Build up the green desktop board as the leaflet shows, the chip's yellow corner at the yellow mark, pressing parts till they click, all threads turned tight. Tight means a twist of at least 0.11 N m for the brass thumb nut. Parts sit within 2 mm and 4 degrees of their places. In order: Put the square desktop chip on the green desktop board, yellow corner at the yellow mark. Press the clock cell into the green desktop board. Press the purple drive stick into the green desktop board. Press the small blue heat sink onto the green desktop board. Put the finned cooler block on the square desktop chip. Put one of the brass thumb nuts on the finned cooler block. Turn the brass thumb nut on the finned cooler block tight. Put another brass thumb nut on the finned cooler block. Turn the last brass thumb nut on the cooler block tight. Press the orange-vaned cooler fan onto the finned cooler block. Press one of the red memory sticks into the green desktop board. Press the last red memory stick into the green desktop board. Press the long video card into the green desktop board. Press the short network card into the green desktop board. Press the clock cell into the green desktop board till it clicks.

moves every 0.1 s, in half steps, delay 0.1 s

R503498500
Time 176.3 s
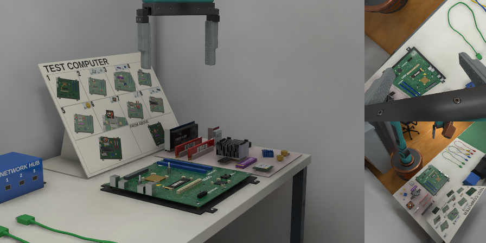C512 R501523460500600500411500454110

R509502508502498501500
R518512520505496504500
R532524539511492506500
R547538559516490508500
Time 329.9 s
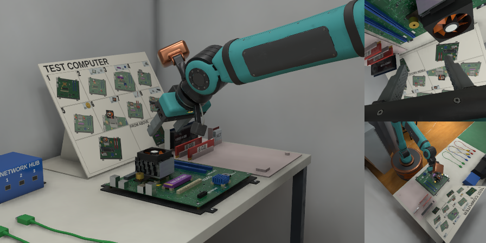C512 R491569537459567561417499444052

R531504554501548498476
R531504554501548498500
R531506554501548498500
R531506551501548498500
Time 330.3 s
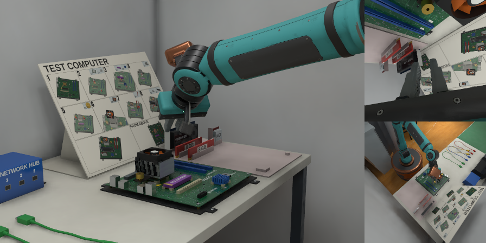C512 R497570547479567571404500471017

R531510551501548498500
R532510549501548498500
R532512549501546498500
R532512549500546500500
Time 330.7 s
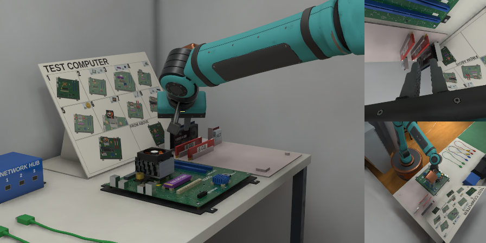C512 R502572556500567574400500500017

R532512549500548500500
R532514549500548500500
R530516548501548498500
R528516544500544497500
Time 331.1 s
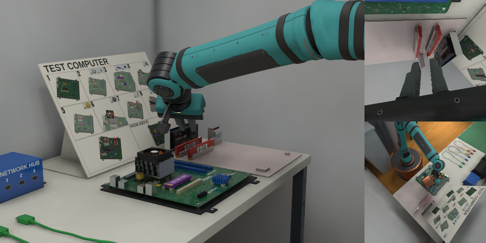C512 R507574565521567571404499529017

R527518540500540497500
R521516531500532500500
R516512521500524500500
R512506510500514500500
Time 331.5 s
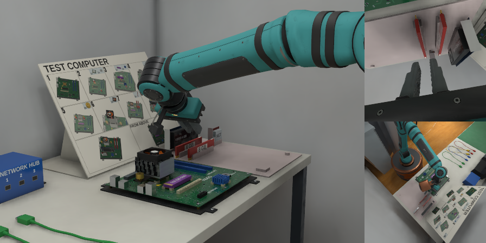C512 R511578572537567564414500551017

hold
R504500501
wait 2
R506508508
R513520516
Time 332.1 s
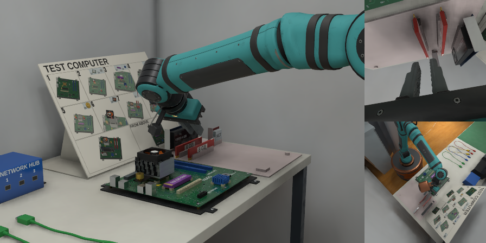C512 R512579573540567562416500554017

R520536527
R521540528
R518536525
R516528518
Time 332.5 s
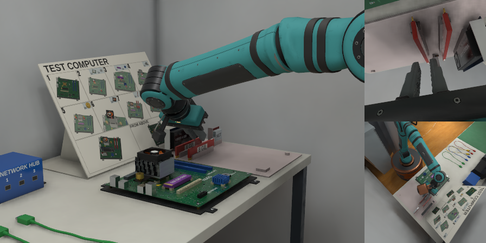C512 R514584577540567562416500554017

R511520512
R509516508
R505510504
hold
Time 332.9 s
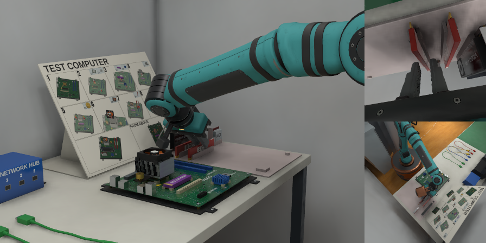C512 R516589580540567562416500554017

R503498500500502500500
hold
hold
R501498498500500500483
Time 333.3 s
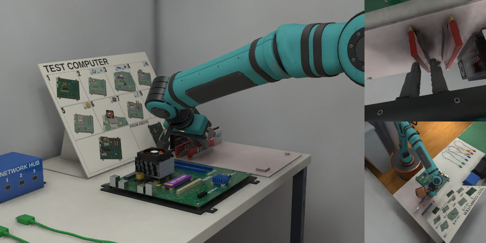C512 R516590581541567562416500555017

hold
hold
hold
R503494500
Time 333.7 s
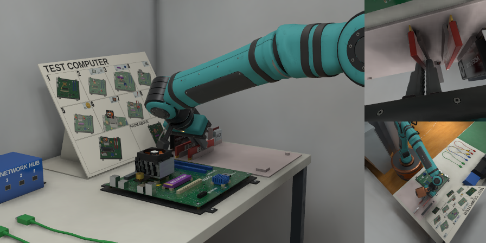C512 R516590580541567562416500555005

R503478500
R501458498
R501448496500496500500
R498448493500490500500
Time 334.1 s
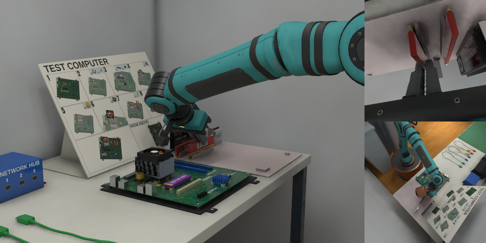C512 R516586580541567562416500555005

R496458486500480500500
R492468478502472501500
R490474471502462501500
R487480469502458501500
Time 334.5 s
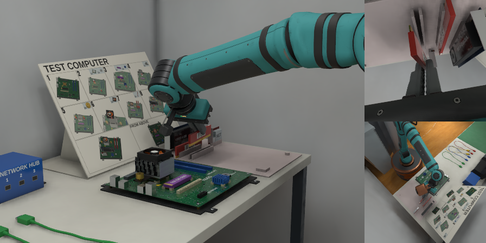C512 R515579578533567567410500544005

R485484467500454500500
R485488464499454502500
R484490463499454502500
R485490462500454503500
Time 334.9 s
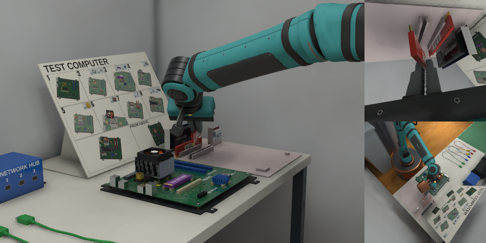C512 R512577572513567573401501517005

R484492463502454501500
R485494462500454503500
R485496462499454502500
R485496462499454502500
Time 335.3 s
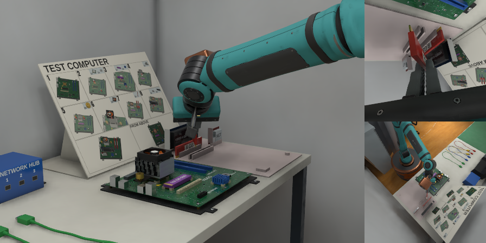C512 R508576565492567574401500488005

R483498460500454500500
R485500459500456500500
R485500459499456502500
R486502460499454502500
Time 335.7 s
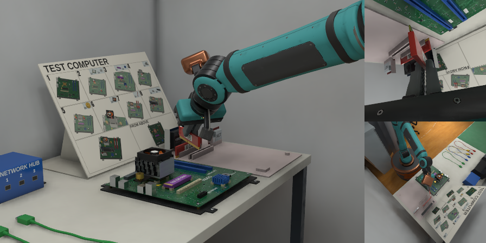C512 R505576558472567569408501461005

R486502457500454503500
R486506457499454502500
R486508457499454502500
R486512457499454502500
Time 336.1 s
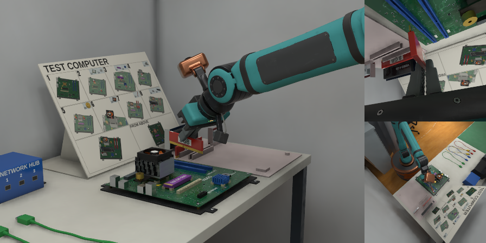C512 R502577551453567558422501437005

R487516459499458502500
R489518463499462502500
R492520472499472502500
R494520482499482502500
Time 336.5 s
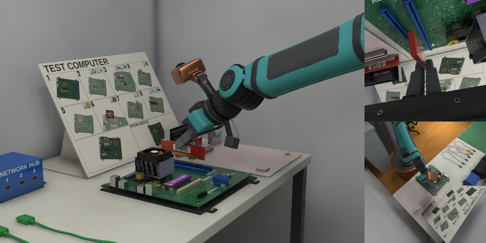C512 R500581544440567544441500419005

hold
R501504496500496500500
hold
hold
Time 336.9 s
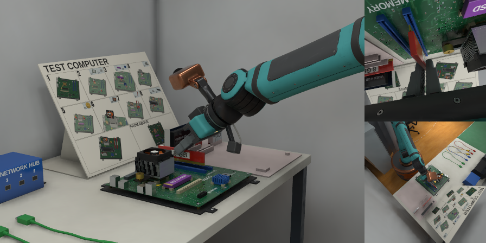C512 R500583542438567540446500416005

hold
R503508500
R503518500
R501522498
R501518498
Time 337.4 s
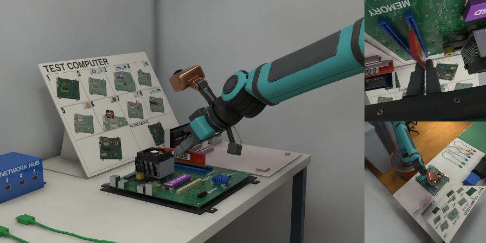C512 R500585542438567540446500416005

R501512498
R500512500
R500516500
R499520502
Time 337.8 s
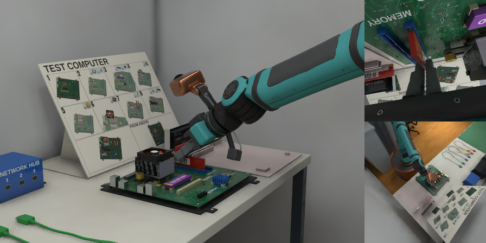C512 R500587542437566541446500416005

R499520502
hold
R500512500
R501506498
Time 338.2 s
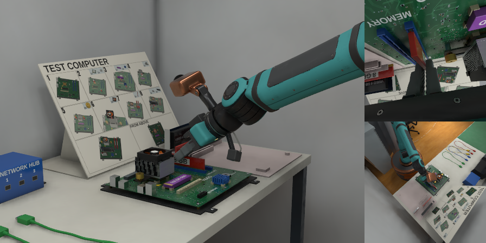C512 R500587542437566541446500416005

R501498498
R504494498
R504492498
hold
hold
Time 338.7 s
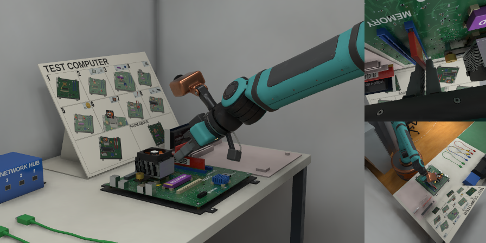C512 R500587542437566541446500416005

R504492498498502499510
R504492498498502499509
hold
hold
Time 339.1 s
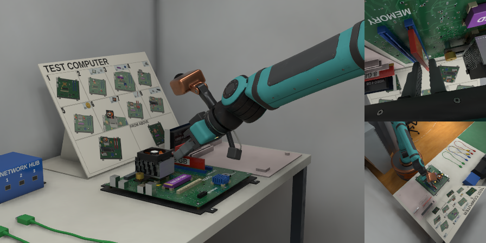C512 R500586542438567541445500416014

R500498500
R501484498
R501470498
R502466504500506500500
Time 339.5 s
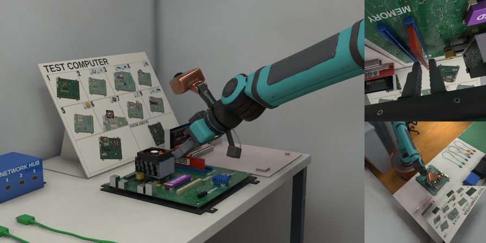C512 R500585542438567541445500417014

R501472511500512500500
R501480521500524500500
R503482528500532500500
R503484534501540498500
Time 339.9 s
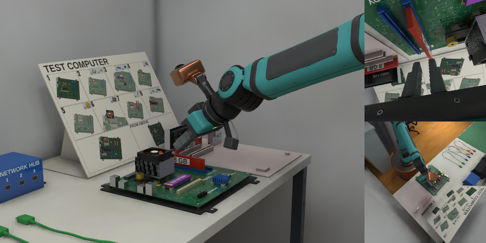C512 R500581545442567546437499422014

R504486537501542498500
R502488538502544501500
R502488538502546501503
R505490538502546501500
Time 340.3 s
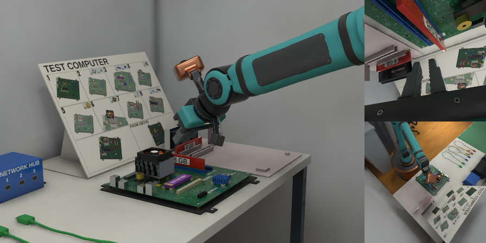C512 R500579552456567559419500441014

R505492538501546498500
R506492536501544498500
R505492538501546498500
R506494536502546501500
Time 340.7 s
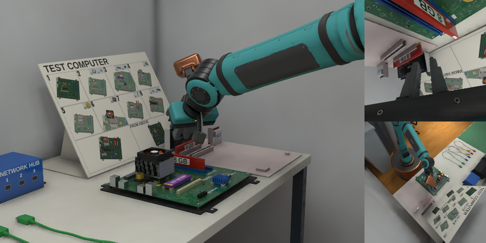C512 R501578559475567569406500465017

R505492535502546501500
R508494535501544498500
R506494534501544498500
R506498534501544498500
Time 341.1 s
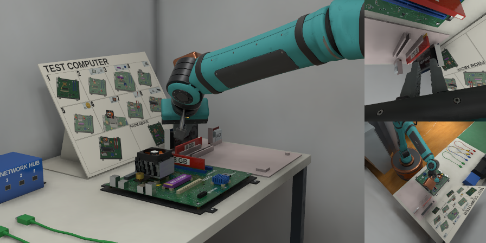C512 R501577565495567574400500493017

R506498531500546500500
R507498532500546500500
R507498532500544500500
R507500532501544498500
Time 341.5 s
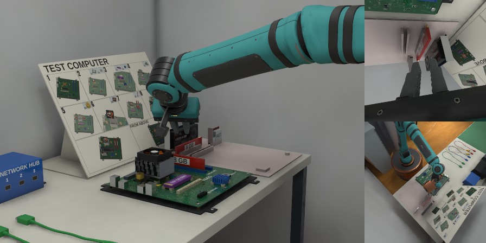C512 R502577571515567573402500521017

R507500529501544498500
R505502525500540500500
R505502522500534500500
R504504517500526500500
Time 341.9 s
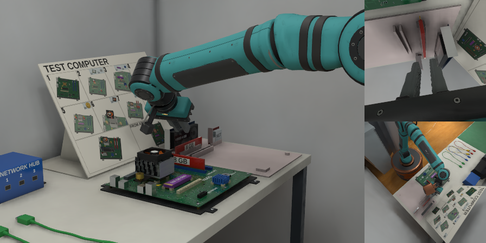C512 R503578577534567566411499546017

R504504511498518499500
hold
hold
hold
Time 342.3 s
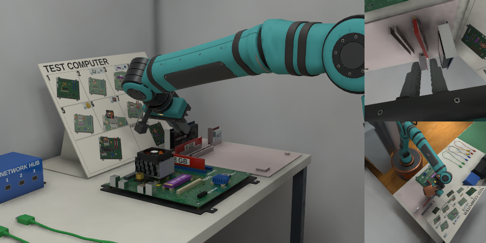C512 R503579579540567562416500555017

R508508506
R513522516
R520536527
R524540530500502500500
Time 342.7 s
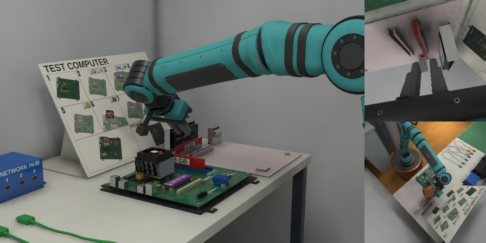C512 R504581580540567562416500554017

R521536525
R516528518
R511520512
R508516509
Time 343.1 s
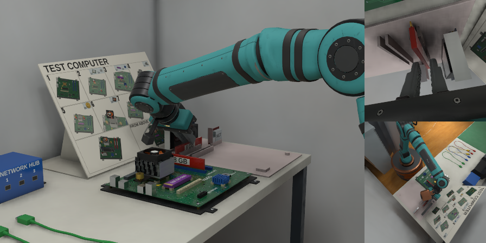C512 R507588585541567562417500555017

R506510505
hold
hold
hold
hold
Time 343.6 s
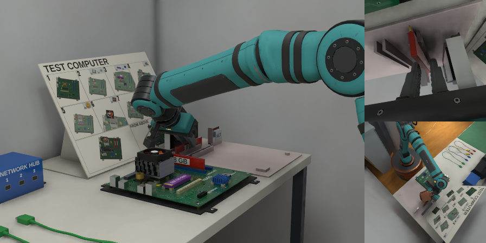C512 R508590586541567562417500555017

R501498498502500501483
hold
hold
hold
R503494500
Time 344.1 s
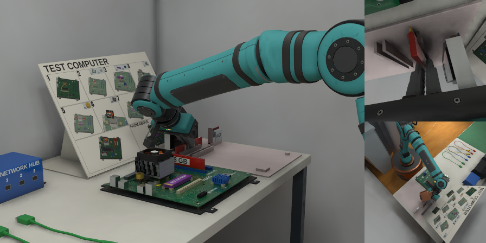C512 R508590586541567562417500555005

R503478500
R503458500
R502432494500494500500
R500418490500486500500
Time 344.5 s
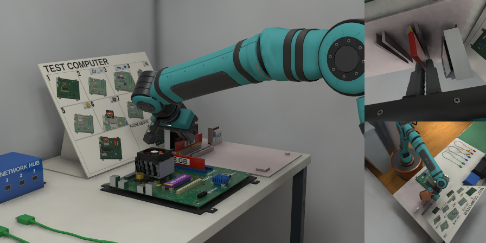C512 R508586586541567562416500555005

R500422482500476500500
R499436476500468500500
R499454470502460501500
R498466467502456501500
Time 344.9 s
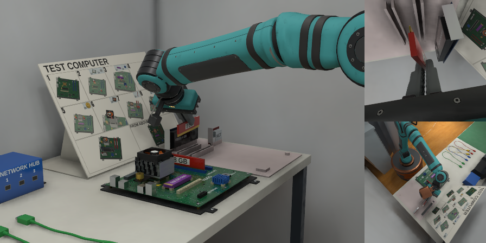C512 R507573583531567567409501541005

R497478466502456501500
R497486466500456500500
R497494466500456500500
R498498465499456502500
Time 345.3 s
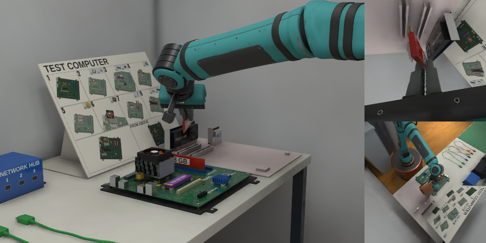C512 R506570577512567574401501515005

R496500463500454503500
R496504461500454503500
R496506461500454503500
R496510461499456502500
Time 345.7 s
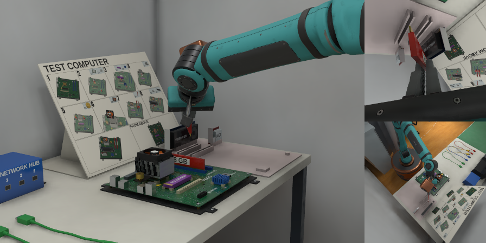C512 R505571570490566574401500487005

R498512462499456502500
R498512462500456500500
R496514461500454500500
R497516459500454500500
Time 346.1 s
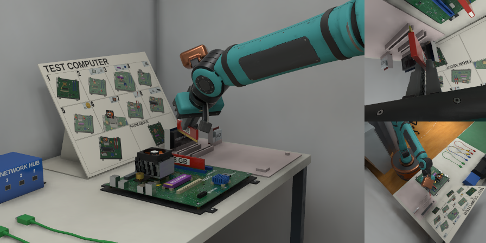C512 R504573563471567568408501460005

R497518459499456502500
R499520457499456502500
R499522457499456502500
R499524457499456502500
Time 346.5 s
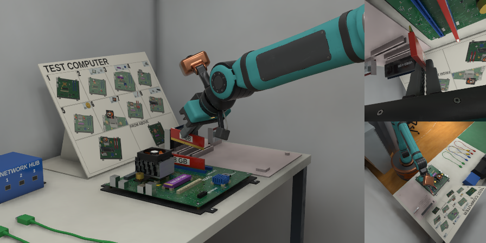C512 R504577556453567558423501436005

R496522461499458502500
R497522466500464500500
R498518475500472500500
R500512482500482500500
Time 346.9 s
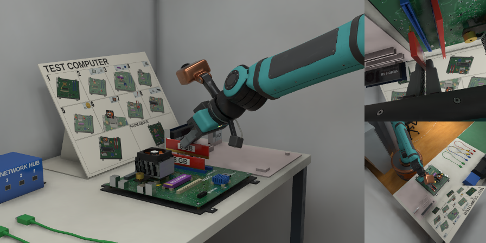C512 R503582550440567545440500420005

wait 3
R501498498
hold
hold
R501498498
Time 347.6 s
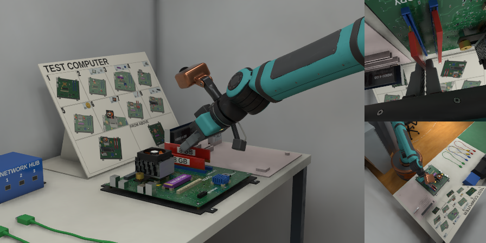C512 R503583548438567541445500416005

hold
R501500498
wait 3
R501506498500498500500
R504516498
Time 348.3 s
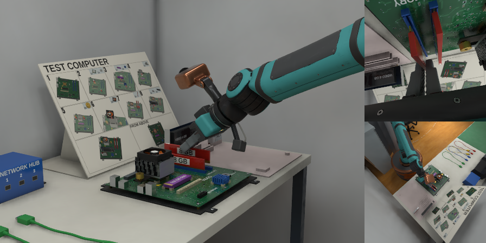C512 R503583548438567541445500417005

R504520498
R503518500
R500514500
R500514500
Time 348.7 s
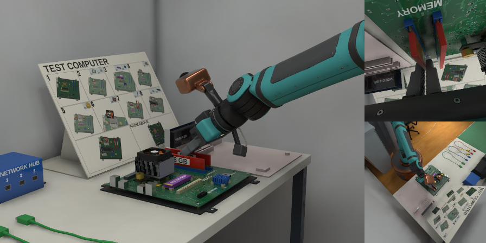C512 R503587548438567541446500416005

R500518500
R497522500
R497522500
hold
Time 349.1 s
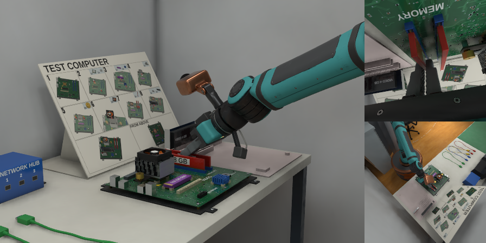C512 R503587548437566541446500416005

R498514499
R500506500
R501500498
R501494498
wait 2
